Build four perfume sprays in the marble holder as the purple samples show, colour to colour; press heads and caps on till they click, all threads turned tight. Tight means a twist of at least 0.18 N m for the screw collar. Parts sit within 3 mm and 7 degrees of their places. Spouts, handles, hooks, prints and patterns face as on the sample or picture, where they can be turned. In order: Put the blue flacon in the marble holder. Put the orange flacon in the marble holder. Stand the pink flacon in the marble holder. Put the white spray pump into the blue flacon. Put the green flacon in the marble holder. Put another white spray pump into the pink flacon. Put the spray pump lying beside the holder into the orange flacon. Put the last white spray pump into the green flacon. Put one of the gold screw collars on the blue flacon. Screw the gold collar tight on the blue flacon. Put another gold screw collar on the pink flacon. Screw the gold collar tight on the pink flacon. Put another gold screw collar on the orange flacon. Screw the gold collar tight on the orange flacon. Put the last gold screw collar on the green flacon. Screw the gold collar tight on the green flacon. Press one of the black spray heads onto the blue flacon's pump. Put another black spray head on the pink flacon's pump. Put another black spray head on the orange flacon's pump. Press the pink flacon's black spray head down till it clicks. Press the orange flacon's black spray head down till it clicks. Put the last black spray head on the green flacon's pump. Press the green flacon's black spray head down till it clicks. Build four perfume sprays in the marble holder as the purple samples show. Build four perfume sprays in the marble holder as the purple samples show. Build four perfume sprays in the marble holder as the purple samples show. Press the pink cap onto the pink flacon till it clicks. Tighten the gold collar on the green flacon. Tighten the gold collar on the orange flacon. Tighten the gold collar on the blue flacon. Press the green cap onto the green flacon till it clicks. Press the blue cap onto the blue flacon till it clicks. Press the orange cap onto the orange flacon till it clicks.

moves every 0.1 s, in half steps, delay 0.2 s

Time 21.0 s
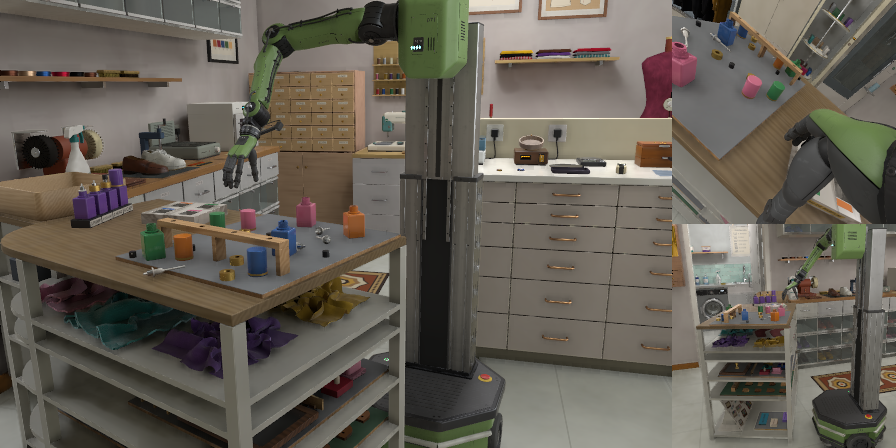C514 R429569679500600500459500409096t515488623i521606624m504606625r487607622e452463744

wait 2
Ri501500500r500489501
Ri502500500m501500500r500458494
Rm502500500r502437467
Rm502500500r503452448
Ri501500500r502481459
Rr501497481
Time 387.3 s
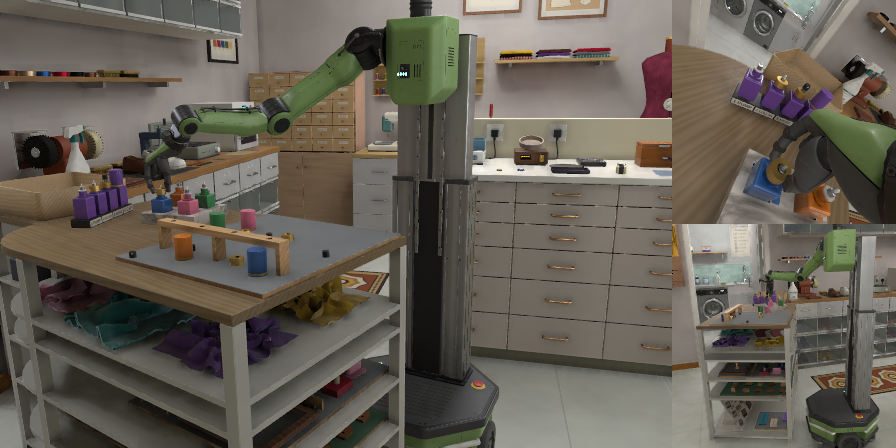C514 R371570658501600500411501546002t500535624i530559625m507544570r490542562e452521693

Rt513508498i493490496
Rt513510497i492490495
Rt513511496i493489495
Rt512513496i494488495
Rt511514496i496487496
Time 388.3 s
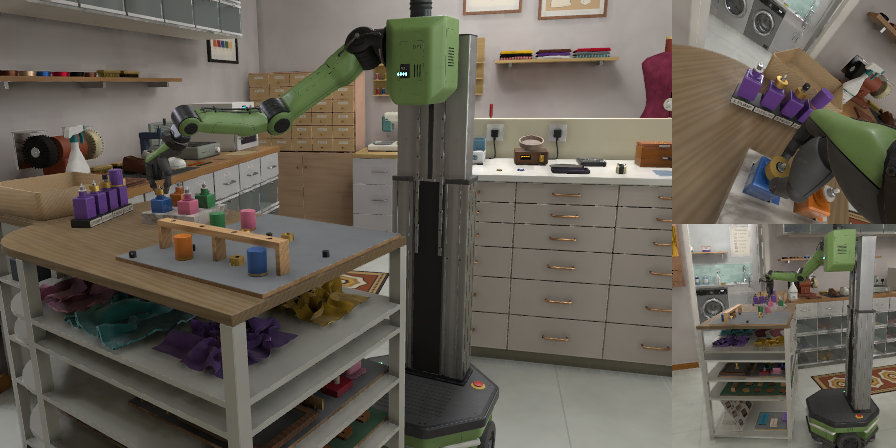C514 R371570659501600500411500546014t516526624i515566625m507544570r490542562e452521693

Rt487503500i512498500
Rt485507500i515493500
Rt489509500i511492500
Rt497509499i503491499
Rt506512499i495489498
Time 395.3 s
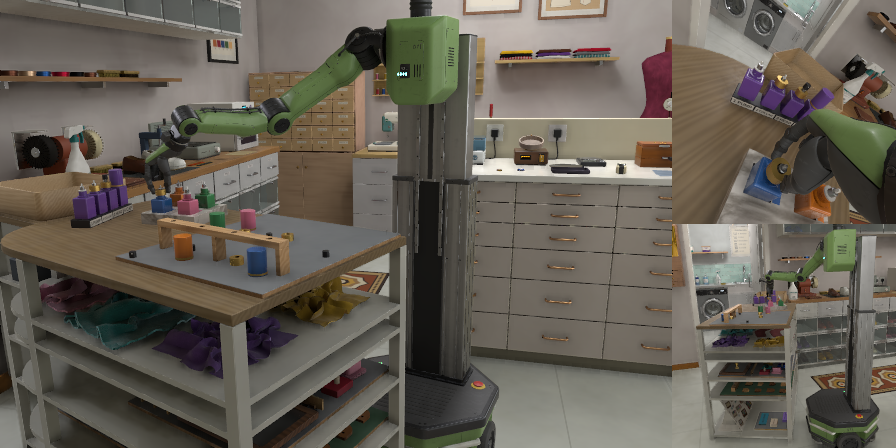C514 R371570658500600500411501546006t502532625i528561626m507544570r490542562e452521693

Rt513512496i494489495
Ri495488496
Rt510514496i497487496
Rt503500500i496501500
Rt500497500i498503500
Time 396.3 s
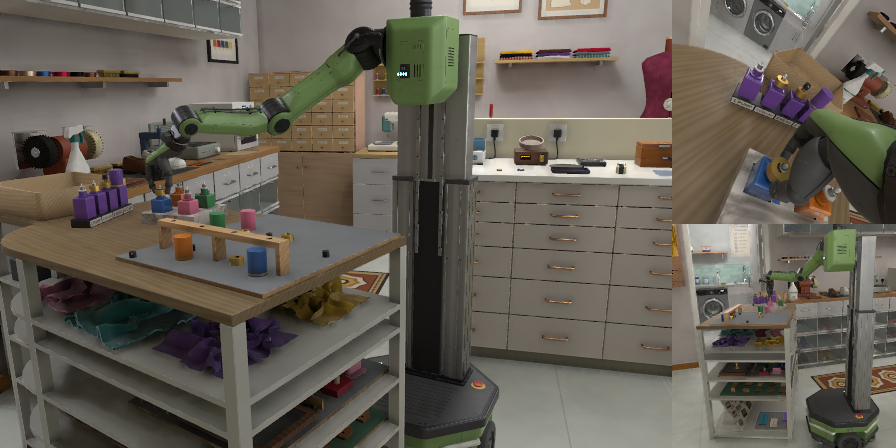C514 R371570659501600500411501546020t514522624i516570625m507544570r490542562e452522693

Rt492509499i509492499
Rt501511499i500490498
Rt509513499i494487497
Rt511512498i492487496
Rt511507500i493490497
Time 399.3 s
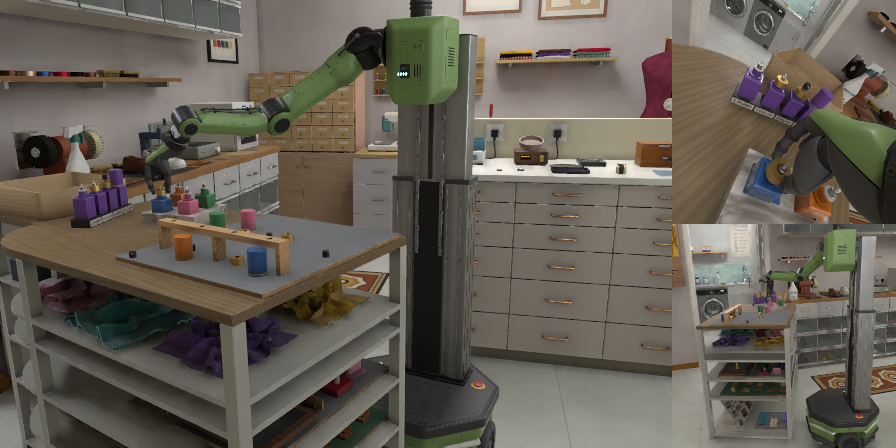C514 R371570659501600500411501546007t503531625i527561626m507544570r490542562e452521693

R503500500t512514496i496488496
Ri497487496
Rt502499500i497501500
Rt500496500i498504500
Rt500495500i500505500
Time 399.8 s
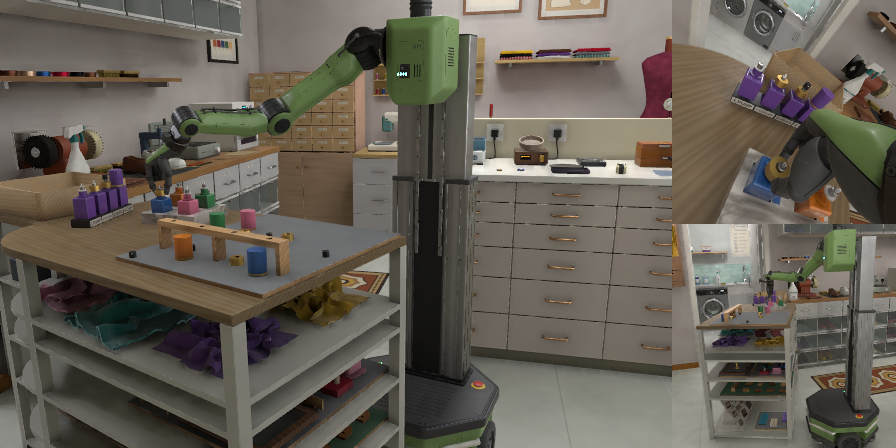C514 R371570659500600500411500546013t515527624i517565625m507544570r490542562e452522693

R500500500t496497500i504503500
Rt490500500i510499500
Rt485505500i514495500
Rt486508500i513492500
Rt493509499i506492499
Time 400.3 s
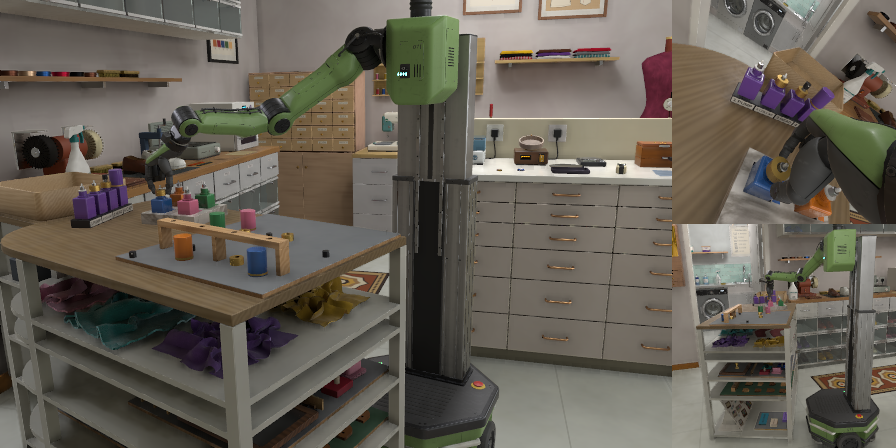C514 R371570659501600500411501546020t510522625i520570625m507544570r490542562e452522693

Rt503511499i498490498
Rt510513499i493487497
Rt510512498i492487496
Rt511507500i494490497
Rt512507499i494490496
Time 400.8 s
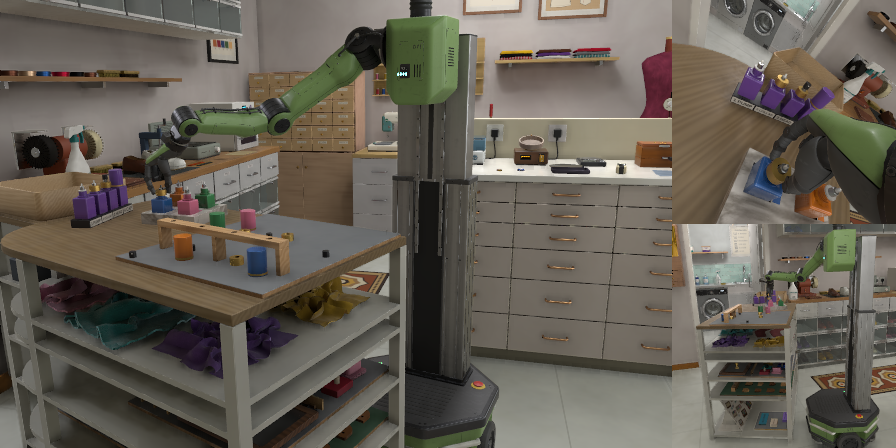C514 R371570659501600500411501546003t500534624i530559625m507544570r490542562e452522693

Ri493490496
Rt512509497
Rt512510496i493489495
Rt512511496i493489495
Rt512513496i494488495
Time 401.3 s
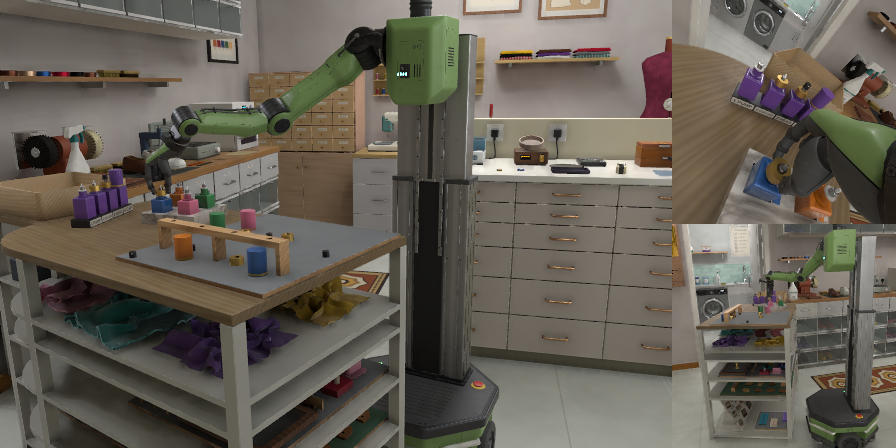C514 R371570659500600500411500546009t504530625i526562626m507544570r490542562e452522693

Rt510514496i496487496
Rt508515496i498487496
Rt501498500i498503500
Rt499495500i499505500
Rt497495500i502504500
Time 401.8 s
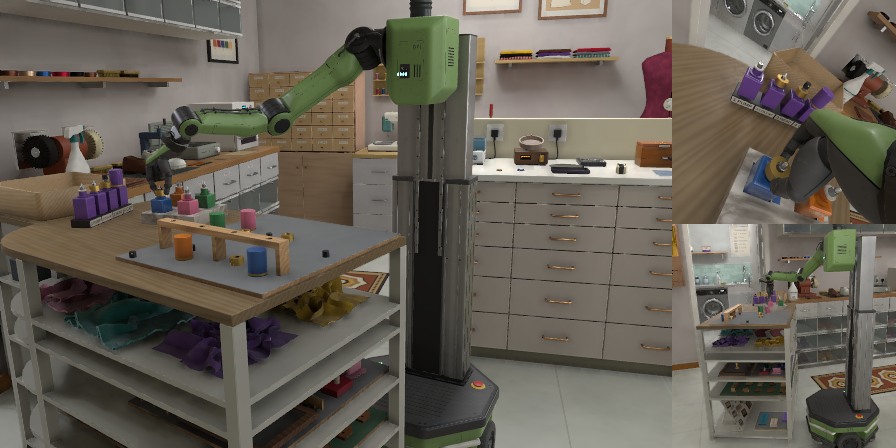C514 R371571659501600500411501546013t515527624i515565625m507544570r490542562e452522693

R500500500t492498500i507502500
Rt486503500i513497500
Rt485508500i515493500
Rt490509500i510492500
Rt499510499i501491499
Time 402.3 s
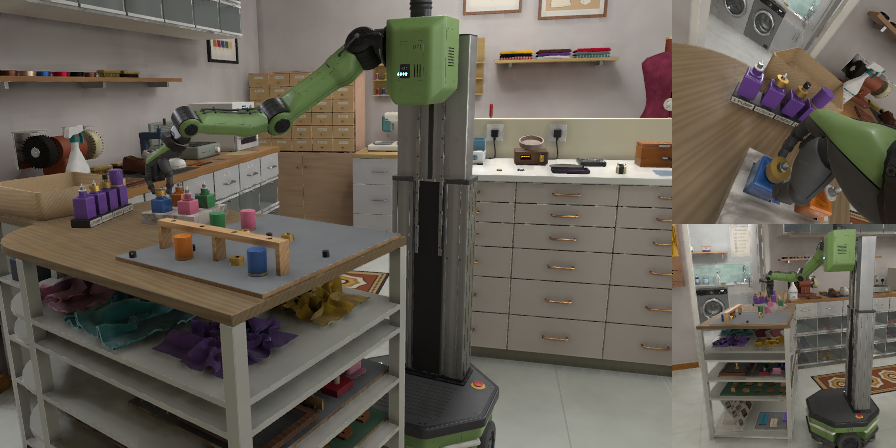C514 R371571659501600500411501546019t507523625i523569625m507544570r490542562e452522693

Rt507512499i494488497
Rt511513498i492486496
Rt512507500i494489497
Ri494490496
Rt512507499i493490496
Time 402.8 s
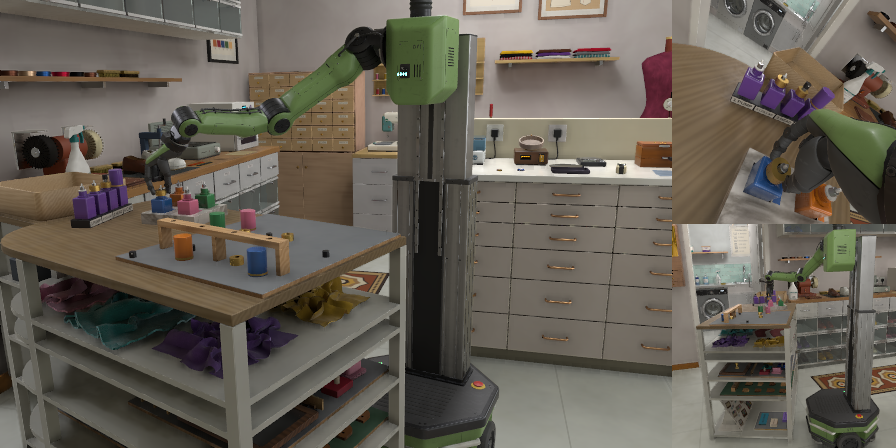C514 R371571659501600500411501546003t500535624i530560625m507544570r490542562e452522693

Rt511508497i492490495
Rt512509497i492489495
Rt512511496i493489495
Rt512512496i494488496
Rt511514496
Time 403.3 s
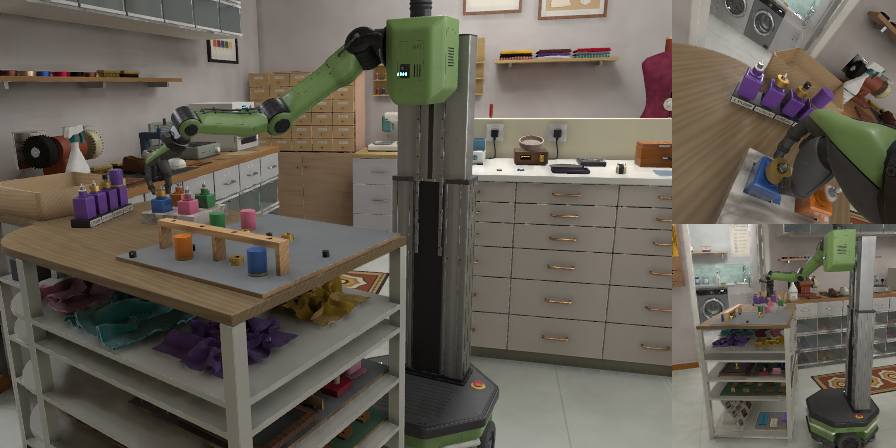C514 R371571659501600500411501546010t505529624i524563625m507544570r490542562e452522693

Ri498487496
Rt502499500i498502500
Rt500495500i499505500
Ri500505500
Rt495497500i505503500
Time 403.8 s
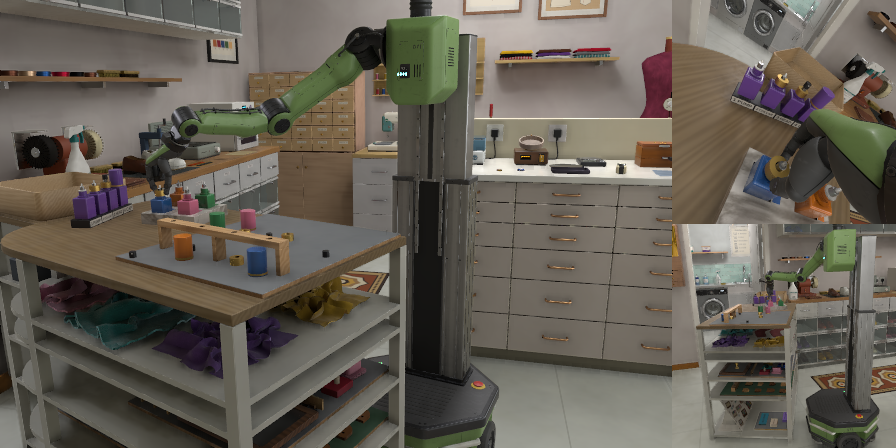C514 R371571659501600500411501546014t515526624i515565625m507544570r490542562e452522693

Rt488501500i511499500
Rt484506500i514494500
Rt486508500i512492500
Rt495509499i504491499
Rt505512499i497489498
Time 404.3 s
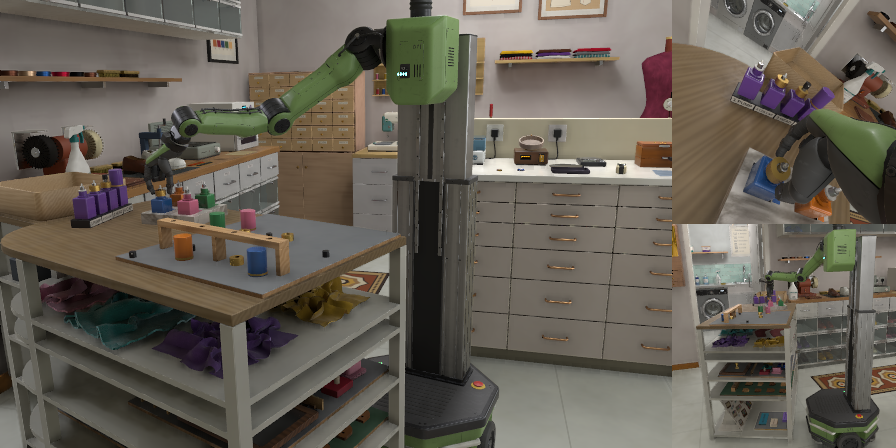C514 R371571659501600500411501546017t503524625i527568626m507544570r490542562e452522693

Rt511514498i493487496
Rt512508500i493490497
hold
Rt512507499
Rt512508498i494490496
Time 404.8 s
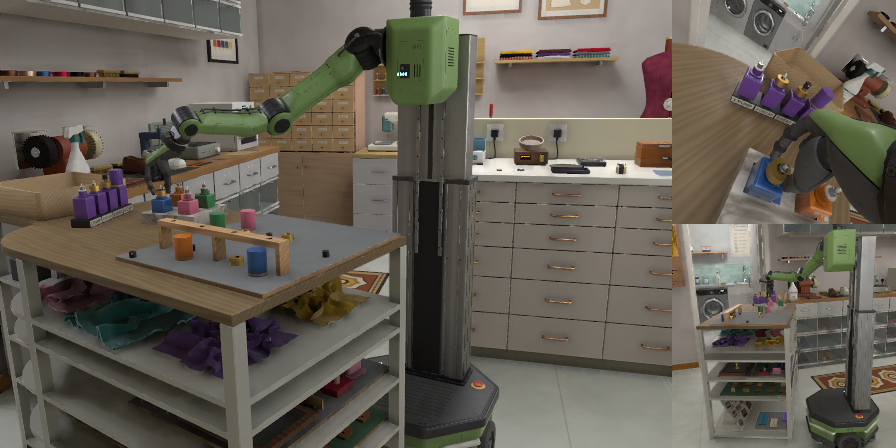C514 R371571659501600500411501546003t500534624i530560625m507544570r490542562e452522693

Rt513509497i493489495
Ri492489495
Rt512511496i493489495
Rt512513496i495488496
R501500498i497487496
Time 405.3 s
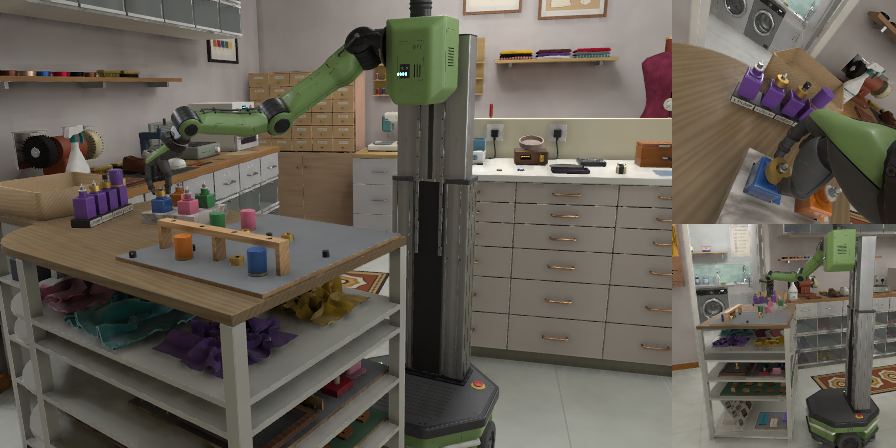C514 R371571659501600500411501546010t506528625i523563626m507544570r490542562e452522693

Rt503499500i497501500
Rt501497500i498503500
Rt500495500i499505500
Rt497497500i502504500
Rt491500500i508501500
